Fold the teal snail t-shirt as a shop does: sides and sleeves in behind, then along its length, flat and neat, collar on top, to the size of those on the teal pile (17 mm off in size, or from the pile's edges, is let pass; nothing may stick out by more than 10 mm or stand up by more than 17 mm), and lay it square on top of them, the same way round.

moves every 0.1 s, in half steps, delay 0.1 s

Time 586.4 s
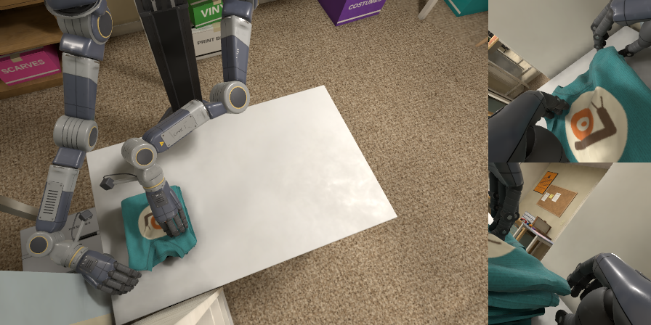C568 R428719250563574474567432469026t515526624i521567625m504567625r487568621l474570609e385686342 L448715291500600500457500590096t515512623i521394624m504394625r487393622l472395602e492676369

Rl498500500 Lt501500500
hold
hold
hold
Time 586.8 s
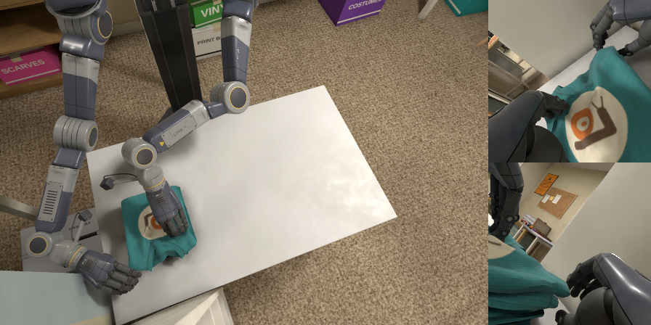C568 R429718250564572474566431471026t515526624i521567625m504567625r487568621l474570609e385685342 L448716291500600500457500590096t515512623i521394624m504394625r487393622l472395602e492676369

Lm500499500
hold
hold
Lt500500499
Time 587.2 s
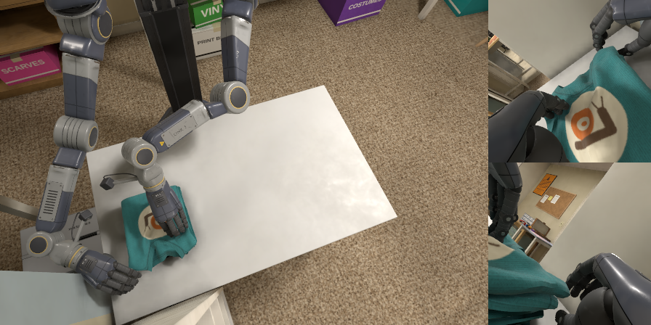C568 R429718250564573474566431470026t515526624i521567625m504567625r487568621l474570609e385686342 L448715291500600500457500590096t515512623i521394624m504393626r487393622l472395602e492676369

hold
hold
Lt500500501
Lm500500499
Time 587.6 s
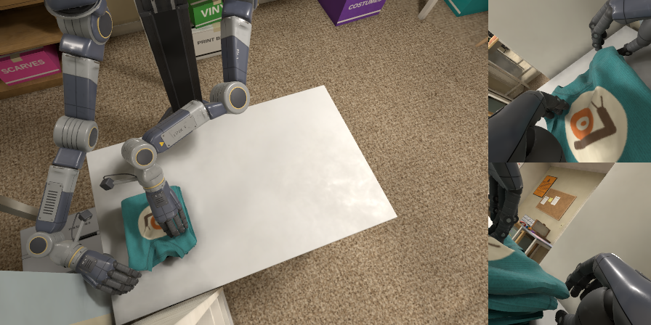C568 R429718250565572474565430470026t515526624i521567625m504567625r487568621l474570609e385686342 L448716291500600500457500590096t515512622i521394624m504393626r487393622l472395602e492676369

hold
hold
hold
hold
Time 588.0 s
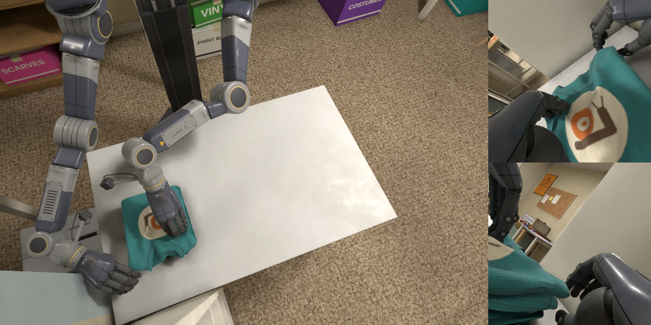C568 R429718250564572474566431471026t515526624i521567625m504567625r487568621l474570609e385685342 L448716291500600500457500590096t515512623i521394624m504393625r487393622l472395602e492676369

Lm500500501
hold
Lt500501499
hold
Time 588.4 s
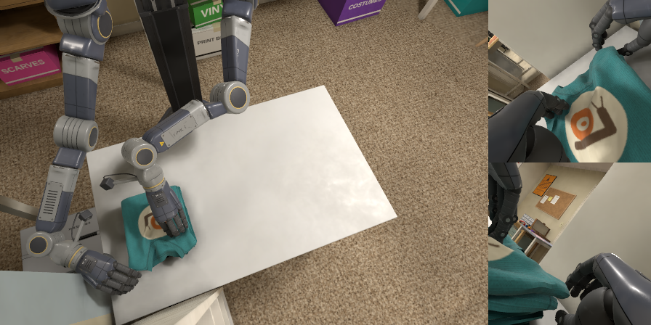C568 R429718250564573474566431470026t515526624i521567625m504567625r487568621l474570609e385686342 L448715291500600500457500590096t515512623i521394624m504393625r487393622l472395602e492676369

hold
hold
hold
Lt500500501
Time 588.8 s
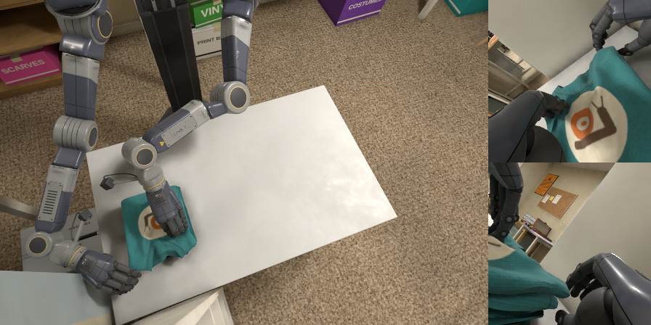C568 R429718250564572474566431471026t515526624i521567625m504567625r487568621l474570609e385685342 L448716291500600500457500590096t515512622i521394624m504394625r487393622l472395602e492676369

hold
hold
hold
hold
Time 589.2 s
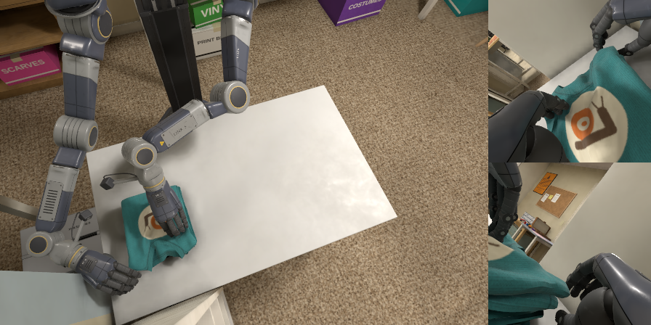C568 R428718250563573474567432470026t515526624i521567625m504567625r487568621l474570609e385686342 L448715291500600500457500590096t515512623i521394624m504394626r487393622l472395602e492676369

hold
hold
hold
Lm500500499
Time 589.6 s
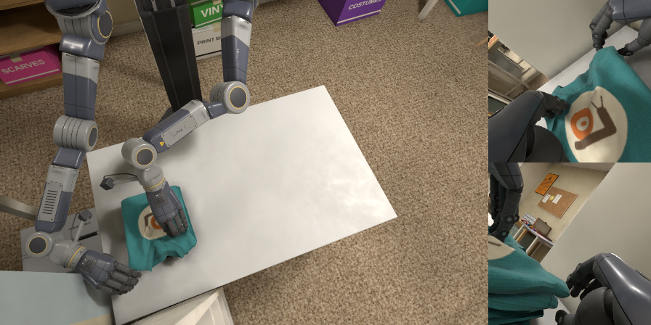C568 R429718250563573474566431470026t515526624i521567625m504567625r487568621l474570609e385685342 L448716291500600500457500590096t515512623i521394624m504394626r487393622l472395602e492676369

hold
R473442489494490492500
R472444490494498494500 L494496499
R476442492492504491500 L493494497
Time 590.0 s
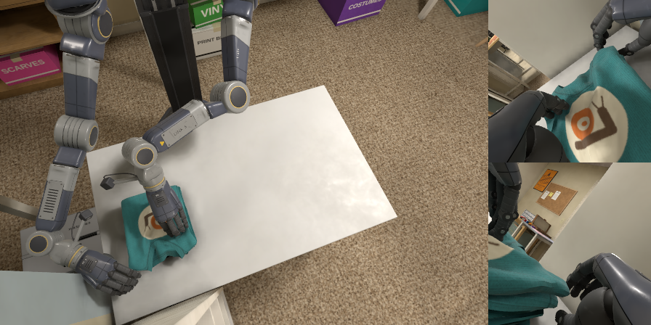C568 R428717250562574472567432470026t515526624i521567625m504567625r487568621l474570609e385686342 L448716291500600500457500590096t515512623i521394624m504394625r487393622l472395602e492676369

R474460498500512493500 L495486503
R475478502506516494500 L497484507m500500501
R479484502504516495500e492516520 L498484504
R486492500504518495500 L498482501
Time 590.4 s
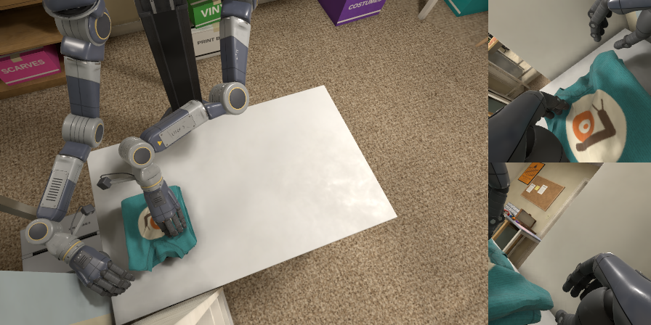C568 R426711249559571462561430463026t515526624i521567625m504567625r487568621l474570609e385694350 L447713291500600500457500591096t515512623i521394624m504393625r487393622l472395602e492676369

R492494498502520496500 L500482500
R497492502501516497500i500501500m500501500r500501500l499500500 L501482502
R501486504502508499500 L501480502
R502478506503502501500t500499500r500501500l500501500 L501478502
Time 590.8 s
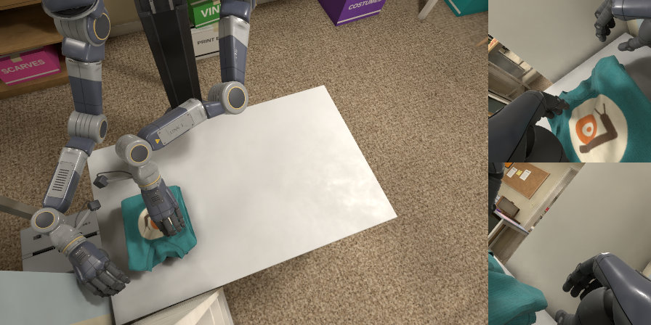C568 R424710248554571455555430454026t515526624i521567625m504568625r487568621l473570609e385700356 L446709291500600500458500591096t515512623i521394624m504394625r487393622l472395602e492674368

R501470509504500502500 L502478503
R501466509505500504500i500501500m500501500r500501500l500502500 L502480503
R499462510505500504500t500499500l500501500 L502482503
R499460513503500505500i500501500m500501500r500501500l500501500 L503482505
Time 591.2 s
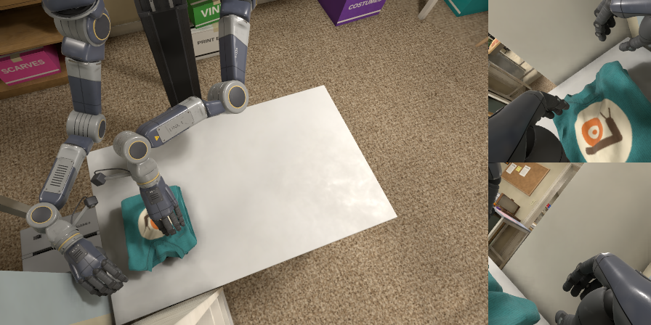C568 R425704249552574457556432452028t515525624i521568625m504569625r487569621l473571609e384700357 L447705291500600500457500590096t515512623i521394624m504394625r487393622l472395602e492673368

R498460516504500507500 L503480505500502500500e507490496
R497464517506498508500t500499500i500501500m500501500r500501500l500501500 L504480507500504500500e511490495
R497470517506498508500 L506480508500504500500
R497476521508500509500t500498500i500502500m500501500r500501500l500501500 L508482509500506500500
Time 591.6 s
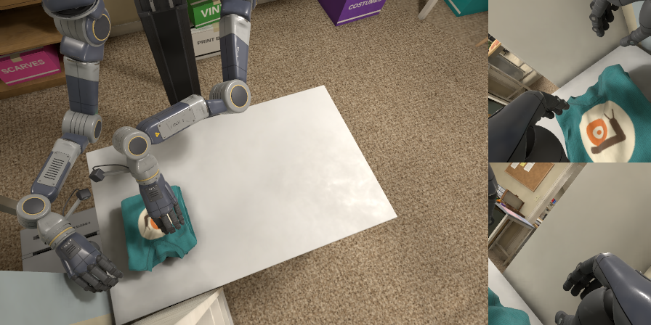C568 R423696252548578460560438450030t515525624i521569625m504570625r487570621l473572609e381698356 L448701291500600500459500591096t515512623i521394624m504394625r487393622l472395602e493671367

R494480523509498511500 L507482510500506500500
R490480525508496512500m500501500r500501500l500501500 L509484511500506500500
R487482528508496512500 L509484511500508500500
R484484530509496511500t501499500i500501500m500501500r500501500l500501500 L509486513500508500500
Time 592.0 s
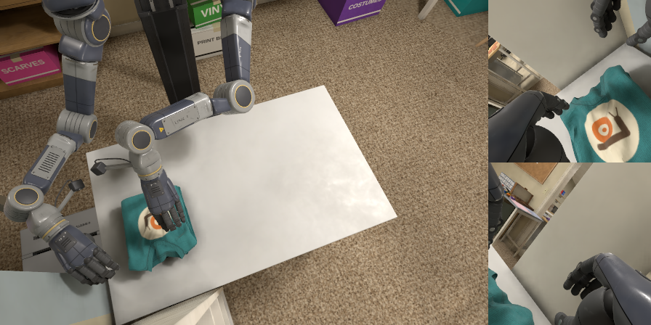C568 R421692257542584466566446447033t514523624i521571625m504571625r487571622l473573609e378697355 L449698293500600500464500593096t515512623i521394624m504394625r487393622l472395602e496671367

R483484533510494512500m500501500r500501500 L510486512500508500500
R482484534509492513500t500498500m500501500r500501500l500501500e475484495 L510486512500508500500
R483486535509490513500 L510486512501508502500
R481488537509490513500i500501500m500501500r500501500l500502500 L510488512501508502500
